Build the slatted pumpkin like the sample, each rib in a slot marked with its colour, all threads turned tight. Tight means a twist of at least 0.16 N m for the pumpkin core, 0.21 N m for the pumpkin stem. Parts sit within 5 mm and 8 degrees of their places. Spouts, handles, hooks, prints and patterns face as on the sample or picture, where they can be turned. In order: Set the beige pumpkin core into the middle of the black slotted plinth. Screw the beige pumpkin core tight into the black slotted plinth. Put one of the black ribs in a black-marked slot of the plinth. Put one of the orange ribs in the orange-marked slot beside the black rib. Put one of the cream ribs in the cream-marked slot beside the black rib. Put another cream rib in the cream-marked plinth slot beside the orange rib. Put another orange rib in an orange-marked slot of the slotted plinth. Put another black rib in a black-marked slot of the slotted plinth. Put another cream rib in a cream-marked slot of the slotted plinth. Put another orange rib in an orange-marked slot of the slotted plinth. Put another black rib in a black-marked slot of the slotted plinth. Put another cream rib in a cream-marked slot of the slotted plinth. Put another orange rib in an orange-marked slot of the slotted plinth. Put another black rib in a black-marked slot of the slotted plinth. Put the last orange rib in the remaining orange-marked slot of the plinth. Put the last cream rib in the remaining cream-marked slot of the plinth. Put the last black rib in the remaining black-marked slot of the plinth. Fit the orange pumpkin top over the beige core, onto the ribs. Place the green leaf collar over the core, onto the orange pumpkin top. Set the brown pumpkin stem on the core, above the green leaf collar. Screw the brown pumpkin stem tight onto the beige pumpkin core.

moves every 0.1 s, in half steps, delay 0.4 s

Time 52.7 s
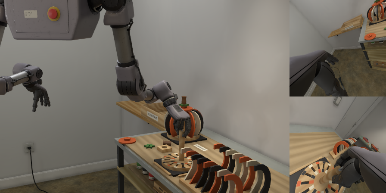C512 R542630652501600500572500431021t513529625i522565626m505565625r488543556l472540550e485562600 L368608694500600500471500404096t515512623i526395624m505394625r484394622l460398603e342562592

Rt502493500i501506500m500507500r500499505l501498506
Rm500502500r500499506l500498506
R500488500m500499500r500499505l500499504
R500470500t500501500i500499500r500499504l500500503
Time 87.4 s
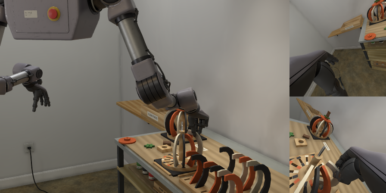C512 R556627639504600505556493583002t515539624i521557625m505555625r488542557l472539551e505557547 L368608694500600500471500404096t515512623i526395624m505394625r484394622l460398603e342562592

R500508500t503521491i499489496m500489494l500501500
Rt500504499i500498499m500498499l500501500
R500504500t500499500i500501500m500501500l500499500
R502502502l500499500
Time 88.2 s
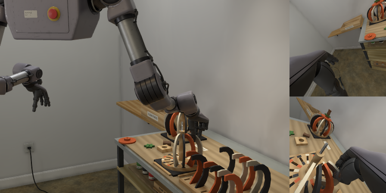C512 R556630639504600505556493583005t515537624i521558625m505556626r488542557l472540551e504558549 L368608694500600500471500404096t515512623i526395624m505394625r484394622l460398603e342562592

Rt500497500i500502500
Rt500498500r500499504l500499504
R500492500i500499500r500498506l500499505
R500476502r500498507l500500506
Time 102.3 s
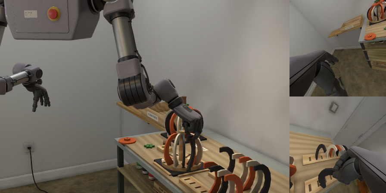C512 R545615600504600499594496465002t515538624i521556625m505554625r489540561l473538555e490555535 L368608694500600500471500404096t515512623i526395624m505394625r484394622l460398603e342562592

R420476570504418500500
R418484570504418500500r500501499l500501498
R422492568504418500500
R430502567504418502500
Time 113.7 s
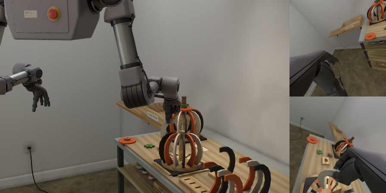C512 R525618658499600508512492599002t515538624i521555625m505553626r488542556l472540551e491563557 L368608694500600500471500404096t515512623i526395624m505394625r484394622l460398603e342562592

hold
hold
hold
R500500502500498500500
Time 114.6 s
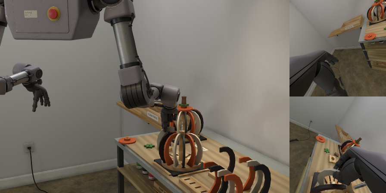C512 R522625654498600508502492600002t515538624i521555625m505553626r488542556l472540551e491563554 L368608694500600500471500404096t515512623i526395624m505394625r484394622l460398603e342562592

R500510500
R500510500
R500512500
R498500498
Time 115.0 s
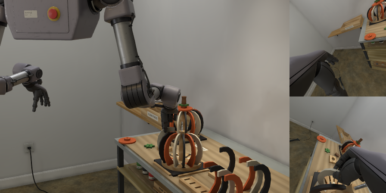C512 R522626654498600508500492600002t515538624i521555625m505553626r488542556l472540551e492563554 L368608694500600500471500404096t515512623i526395624m505394625r484394622l460398603e342562592

hold
hold
hold
hold
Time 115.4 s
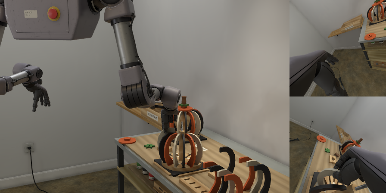C512 R523627654499600508500492600001t515538624i521555625m505553625r488542556l472540551e491563555 L368608694500600500471500404096t515512623i526395624m505394625r484394622l460398603e342562592

hold
R500498500
R500494500
R500492500
R500494500
R500496500
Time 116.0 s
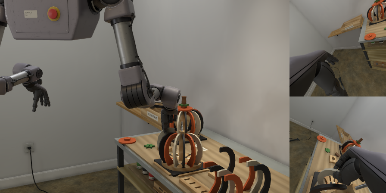C512 R522627654498600508500492600002t515538624i521555625m505553625r488542556l472540551e491563554 L368608694500600500471500404096t515512623i526395624m505394625r484394622l460398603e342562592

hold
hold
hold
hold
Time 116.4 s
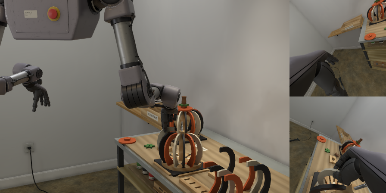C512 R522625654498600508500492600002t515538624i521555625m505553625r488542556l472540551e492563554 L368608694500600500471500404096t515512623i526395624m505394625r484394622l460398603e342562592

R500500504
R500502504
Rt504532484i498480491m500482490r500501500
R500504500
R500508500
R500510500
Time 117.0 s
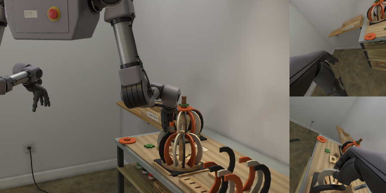C512 R522625654498600508500492600002t515538624i521555625m505553625r488542556l472540551e492563554 L368608694500600500471500404096t515512623i526395624m505394625r484394622l460398603e342562592

R500510500
R500512500
R500500498
hold
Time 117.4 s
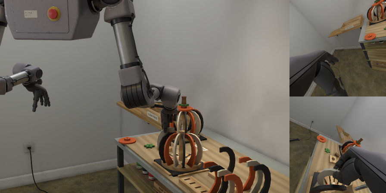C512 R522627654498600508500492600002t515538624i521555625m505553626r488543556l472540551e491563555 L368608694500600500471500404096t515512623i526395624m505394625r484394622l460398603e342562592

R498500496
hold
hold
hold
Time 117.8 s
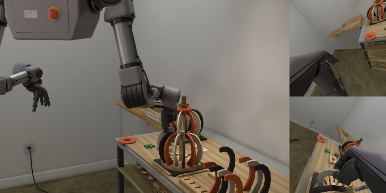C512 R522626654498600508500492600002t515538624i521555625m505553626r488543556l472540551e491563555 L368608694500600500471500404096t515512623i526395624m505394625r484394622l460398603e342562592

R500498500
R500494500
R500492500
R500494500
hold
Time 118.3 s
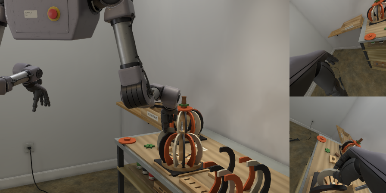C512 R522627654498600508500492600002t515538624i521555625m505553626r488543556l472540551e491563555 L368608694500600500471500404096t515512623i526395624m505394625r484394622l460398603e342562592

hold
hold
R500500498504498500500
R502500496506498500500
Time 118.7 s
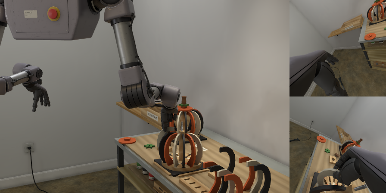C512 R522625654498600508500492600002t515538624i521555625m505553626r488543556l472540551e491563555 L368608694500600500471500404096t515512623i526395624m505394625r484394622l460398603e342562592

R502502494
R500502498502500500500
R498506500
R498510500
R500510500
R500510500
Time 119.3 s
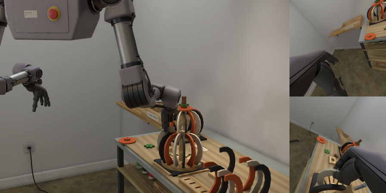C512 R522625654498599510499490599002t515538624i521555625m505553626r488543556l472540551e492562553 L368608694500600500471500404096t515512623i526395624m505394625r484394622l460398603e342562592

R500510500
R500510500
R500508500
R500508500t503525489i499484493m500486492
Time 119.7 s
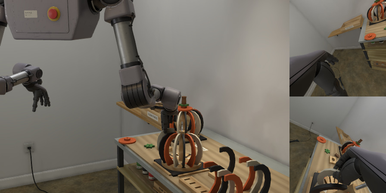C512 R522627654498599511499489599002t515538624i521555625m505553626r488543556l472540551e492562553 L368608694500600500471500404096t515512623i526395624m505394625r484394622l460398603e342562592

R500506500t501509497i500495498m500495498
R500504500t500499500i500501500m500501500
R500502502
R500502504i500501500m500501500
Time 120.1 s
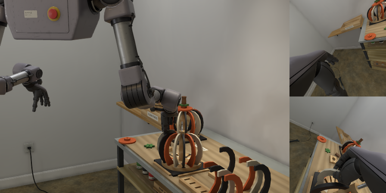C512 R522629654498599511499489599002t515538624i521555625m505553626r488543556l472540551e491563554 L368608694500600500471500404096t515512623i526395624m505394625r484394622l460398603e342562592

Rt500500499i500501500
Rt500498500i500503500m500503500
Rt500495500i500505500m500507499r500499503l500499502
Ri500504500r500499505l500498505
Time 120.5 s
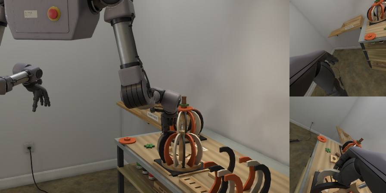C512 R522630654498599511499489599006t515535624i521557626m505555626r488543556l472540551e491563554 L368608694500600500471500404096t515512623i526395624m505394625r484394622l460398603e342562592

Rt500498500m500504499r500499505l501498506
R500496500t500501501i500500499r500499505l500499505
R500480500500502500500t500502500m500499500r500499505l500500504
R502464496500508500500t500499500i500502500m500501500r500499504l500500502
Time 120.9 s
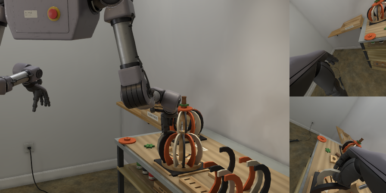C512 R522630654498599511499489599010t515534624i522560626m505558626r488543556l472540551e491563555 L368608694500600500471500404096t515512623i526395624m505394625r484394622l460398603e342562592

R509460485500526500500r500499503
R516462471500546500500
R526464450500562500500m500501500
R536466431498570500500l500500501
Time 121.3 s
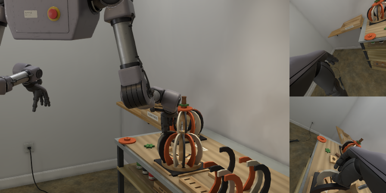C512 R522629654498599511500489599015t515532625i522561625m505562625r489541563l473538558e491563554 L368608694500600500471500404096t515512623i526395624m505394625r484394622l460398603e342562592

R545470411498578500500
R550478400498582500500
R553488394496584500500
R553496392496584500500
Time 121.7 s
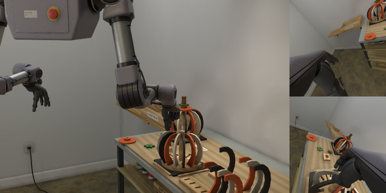C512 R525620649501599511527490596018t515530624i522563626m505563625r489540566l473538559e487561547 L368608694500600500471500404096t515512623i526395624m505394625r484394622l460398603e342562592

R553502390496588502500
R551508392498586502500
R551512394498586502500
R551516392496590502500
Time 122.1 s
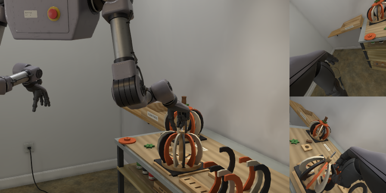C512 R535616629505600507574492567018t515531624i522564626m505563625r489540566l473538560e486556534 L368608694500600500471500404096t515512623i526395624m505394625r484394622l460398603e342562592

R550520396496588504500
R550524398498588504500
R548526398498588504500
R544526403498586502500
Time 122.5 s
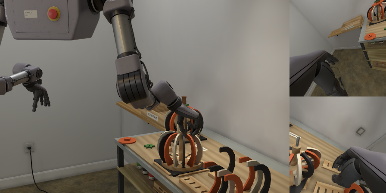C512 R546617607506600503599494513018t515531624i522564626m505563625r489540566l473538560e491551527 L368608694500600500471500404096t515512623i526395624m505394625r484394622l460398603e342562592

R539526415498580502500
R534526428500570504500
R524528448500558504500
R517530465500544502500
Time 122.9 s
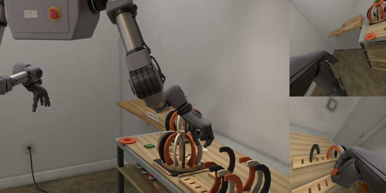C512 R555621587504600500589497454018t515531624i522564626m505563625r489540566l473538560e501547526 L368608694500600500471500404096t515512623i526395624m505394625r484394622l460398603e342562592

R505536482500526502500
R503536492
R500524498
R500510502
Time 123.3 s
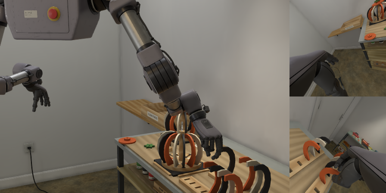C512 R562626572501600499556498417018t515531624i522564626m505563625r489540566l473538560e512543528 L368608694500600500471500404096t515512623i526395624m505394625r484394622l460398603e342562592

hold
hold
R500498498t500501500i500498500m500499500
R500498496t500504500i499494500m500495500
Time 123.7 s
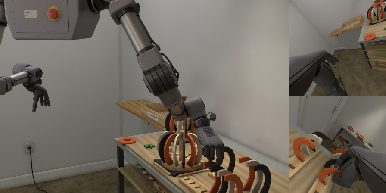C512 R563633570500600499546499411018t515531624i522564626m505563625r489540566l473538560e511547532 L368608694500600500471500404096t515512623i526395624m505394625r484394622l460398603e342562592

hold
Rt500504500i499494500m500495500
Rt500504500i499494499m500495500
R500496500i499494499m500495500
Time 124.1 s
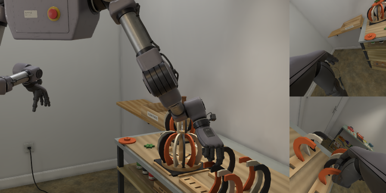C512 R563633570500600499546499411017t515531624i522563626m505563625r489540566l473538560e511547533 L368608694500600500471500404096t515512623i526395624m505394625r484394622l460398603e342562592

R500482500t500499500i500497500m500495500
R500466502498498500500t501506498i500497499m500497499
R499460510498492500500t502520492i499491496m500493495r500500498l500500498
R498464520500484500500t504533485i499485493m500488492r500500497
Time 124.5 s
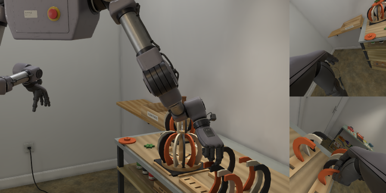C512 R563633569500600499546499411006t515535624i521556626m505557625r489540566l473538560e511546532 L368608694500600500471500404096t515512623i526395624m505394625r484394622l460398603e342562592

R497464532500478498500t505535482i499482491m500485491l500500497
R497460542500472498500t505533484r500500497
R493446560500462500500r500500497l500500498
R494434574500452500500l500500498
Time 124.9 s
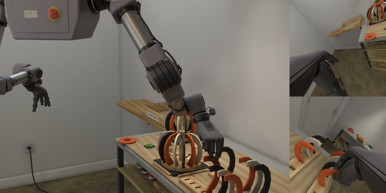C512 R563626571501600498549498413003t515536624i521554625m505554625r489540565l473538559e513543530 L368608694500600500471500404096t515512623i526395624m505394625r484394622l460398603e342562592

R493426588498446498500r500500497l500500498
R493428594498444498500
R492432598500444498500r500501497l500501498
R494436600500444498500
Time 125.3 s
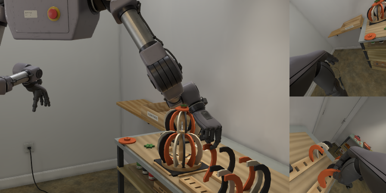C512 R562617580502600498568498426002t515538623i521554625m505554625r489540561l473538556e514542528 L368608694500600500471500404096t515512623i526395624m505394625r484394622l460398603e342562592

R492440600500444498500
R492444604502444500500i498481491r500501498l500501498
R492448606502444500500
R490454606502444498500
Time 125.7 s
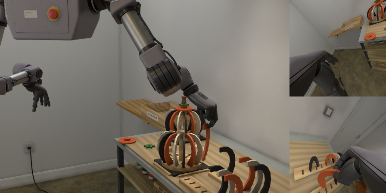C512 R561602600504600499591496459002t515538623i521555625m505554625r488541558l473538554e514544531 L368608694500600500471500404096t515512623i526395624m505394625r484394622l460398603e342562592

R485462609500444498500
R485468613500444498500
R481478617502444498500
R475492610502446498500
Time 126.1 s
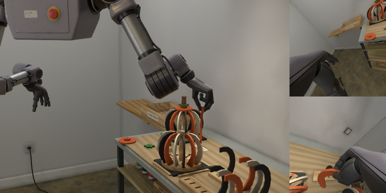C512 R559591621504600501600496496002t515538623i521554625m505554625r488542556l472540552e513550540 L368608694500600500471500404096t515512623i526395624m505394625r484394622l460398603e342562592

R463510609502450500500
R454530603502456500500
R445554582502464500500
R435574559502470500500
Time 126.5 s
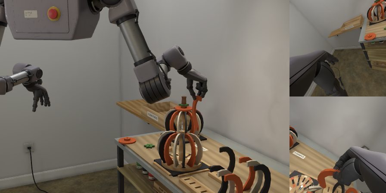C512 R556585644505600503593494535002t515538623i521554625m505554625r488542556l472540552e507558555 L368608694500600500471500404096t515512623i526395624m505394625r484394622l460398603e342562592

R429588530502478500500
R427592506502484500500
R429596488502480500500
R433594479502474500500
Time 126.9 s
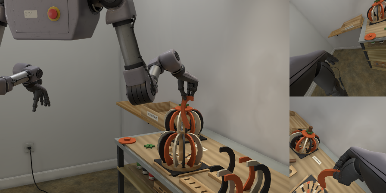C512 R546592663504600505579494561002t515538623i521554625m505554625r488542556l472540552e495564572 L368608694500600500471500404096t515512623i526395624m505394625r484394622l460398603e342562592

R450582476502468500500
R466566479502464500500
R481548486502462500500
R491536493500464500500
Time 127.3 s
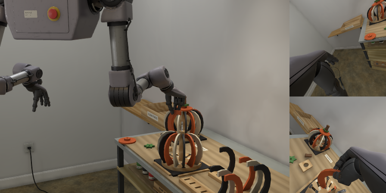C512 R531610665504600506569493572002t515538623i521554625m505554625r488542556l472540552e479567572 L368608694500600500471500404096t515512623i526395624m505394625r484394622l460398603e342562592

R498522498500476500500
R500514500
hold
R500502500
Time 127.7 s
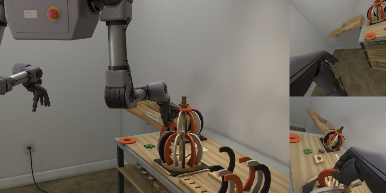C512 R525623662502600508549492587002t515538623i521554625m505554625r488542556l472540552e476566565 L368608694500600500471500404096t515512623i526395624m505394625r484394622l460398603e342562592

hold
hold
hold
R500500500500504502500
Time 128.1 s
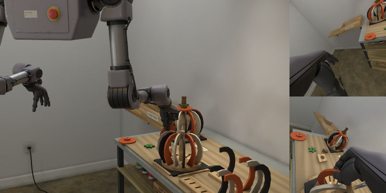C512 R525625661502600508543492590002t515538623i521554625m505554625r488542556l472540552e479566564 L368608694500600500471500404096t515512623i526395624m505394625r484394622l460398603e342562592

R500500500500510502500
R500500502500512502500
R498502502
R500504500
R500508498
R500510500
